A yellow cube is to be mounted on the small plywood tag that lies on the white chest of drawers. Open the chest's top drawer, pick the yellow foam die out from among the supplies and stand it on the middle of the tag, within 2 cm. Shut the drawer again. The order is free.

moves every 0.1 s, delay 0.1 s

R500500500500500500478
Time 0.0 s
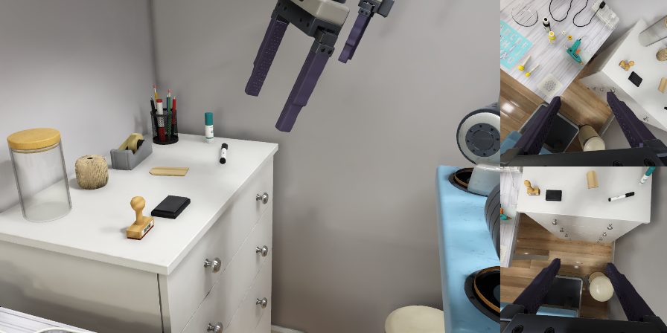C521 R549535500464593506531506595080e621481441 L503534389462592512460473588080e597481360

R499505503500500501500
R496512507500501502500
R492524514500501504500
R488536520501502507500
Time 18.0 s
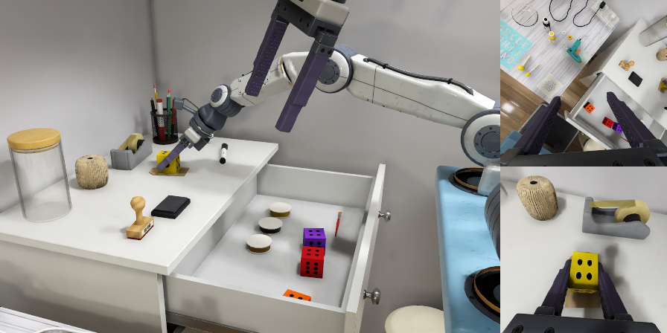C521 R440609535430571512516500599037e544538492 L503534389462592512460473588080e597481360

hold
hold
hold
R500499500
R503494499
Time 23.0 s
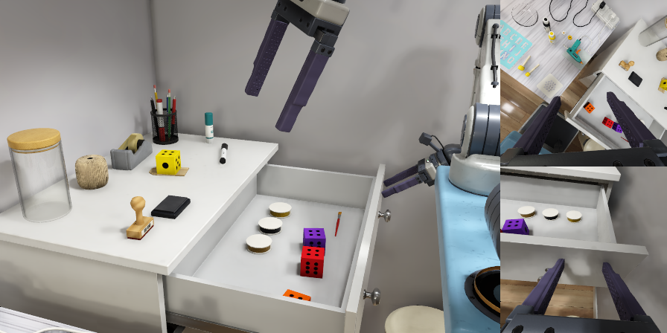C521 R591630540423558527533500594066e638520518 L503534389462592512460473588080e597481360

R476499508
R468499511
R457499515
R449499518
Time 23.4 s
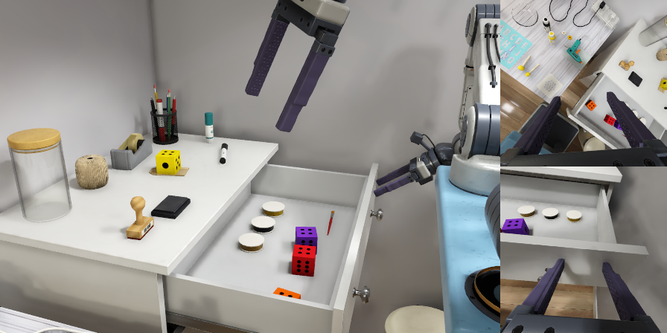C521 R583630543423558527533500594066e629519521 L503534389462592512460473588080e597481360

R442499521
R438499522
R435499523
R434499523
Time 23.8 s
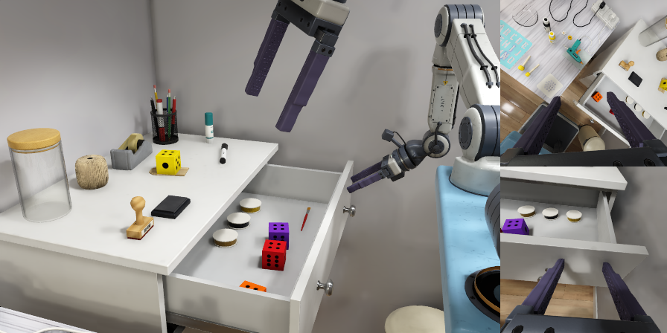C521 R564630549423558527533500594066e610520523 L503534389462592512460473588080e597481360

R435499523
R435498523
R436498522
R436498522
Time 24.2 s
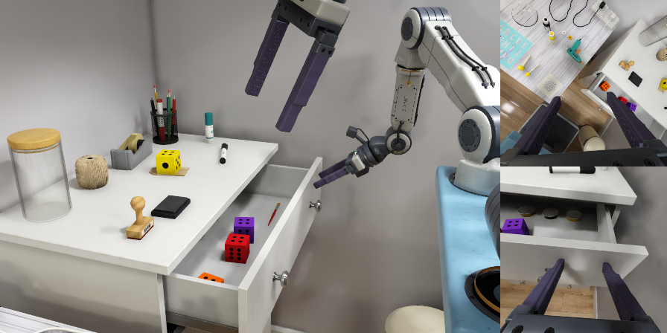C521 R542630557423558527533500594066e593522522 L503534389462592512460473588080e597481360

R438498522
R441498521
R449498518
R459498514
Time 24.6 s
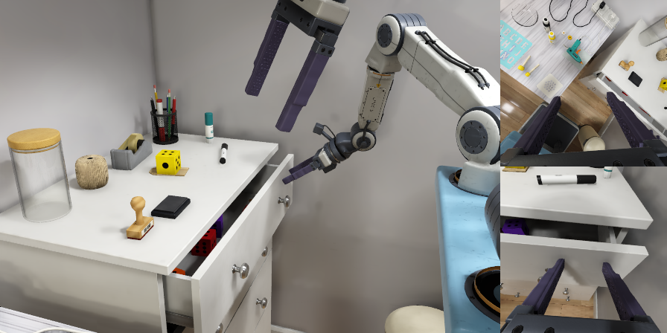C521 R521630564423558527533500594066e581526520 L503534389462592512460473588080e597481360

R470498510
R479498508
R486499506
R491499504
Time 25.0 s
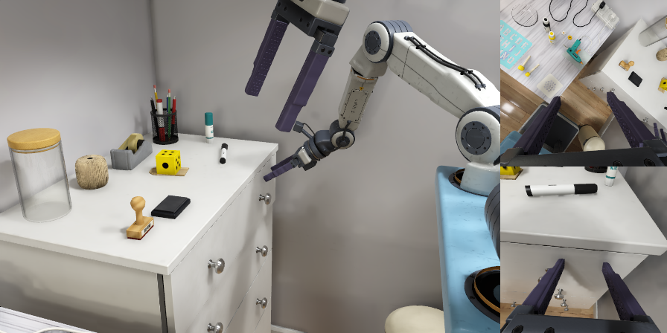C521 R511629568423557527533500594066e576528519 L503534389462592512460473588080e597481360

R495501502
hold
hold
R504498499500500501514
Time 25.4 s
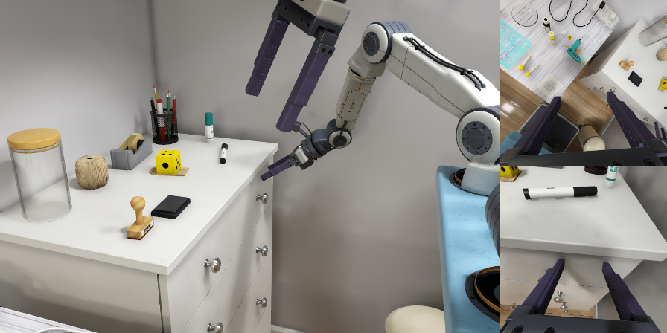C521 R510629568423558527533500594066e576528519 L503534389462592512460473588080e597481360

R513496496
R526493491
R534490489
R535489488
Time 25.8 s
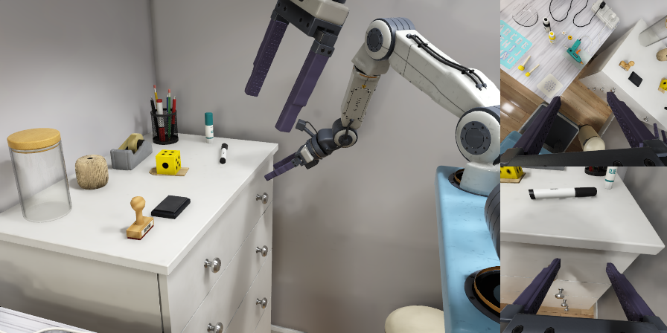C521 R517627566423557527533500594080e580525519 L503534389462592512460473588080e597481360

R530489489
R524492492
R517495494
R510497496
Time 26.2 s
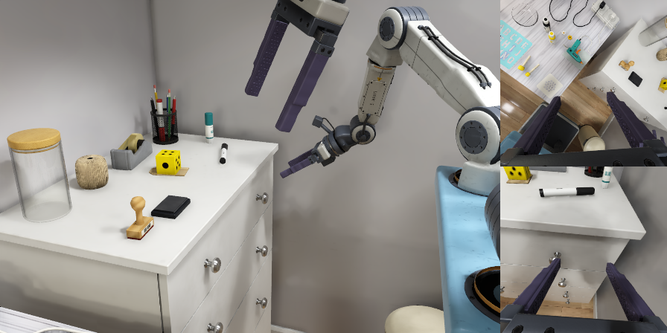C521 R527624562422557527533500594080e586520518 L503534389462592512460473588080e597481360

R504499498
hold
hold
R500500500
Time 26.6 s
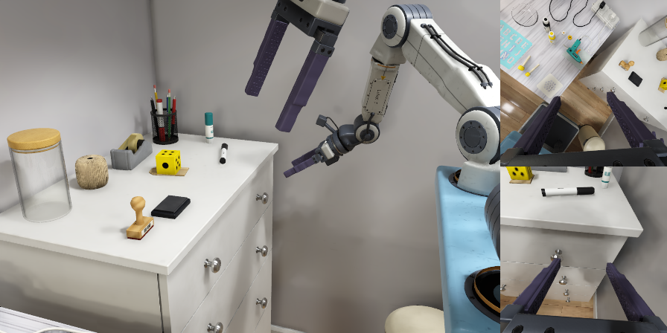C521 R527623562422557527533500594080e587519518 L503534389462592512460473588080e597481360

hold
hold
hold
hold
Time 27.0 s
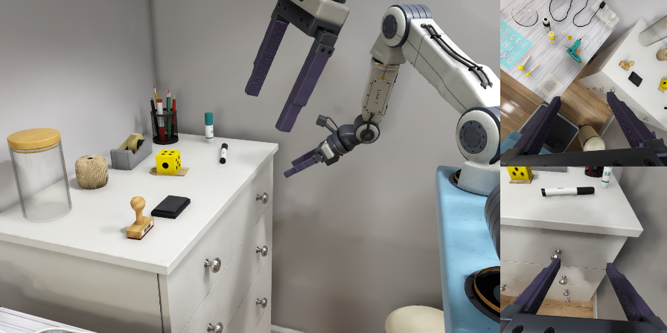C521 R527623562422557527533500594080e587519518 L503534389462592512460473588080e597481360

hold
hold
hold
hold
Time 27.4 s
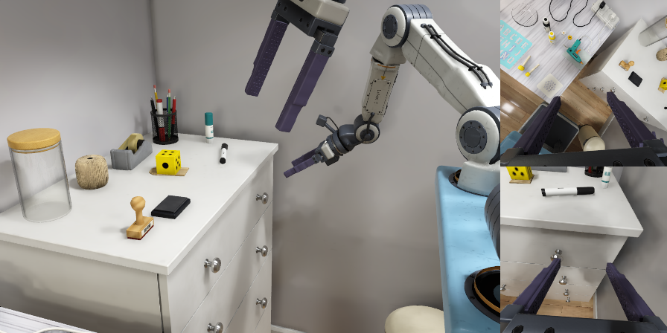C521 R527623562422557527533500594080e587519518 L503534389462592512460473588080e597481360

done
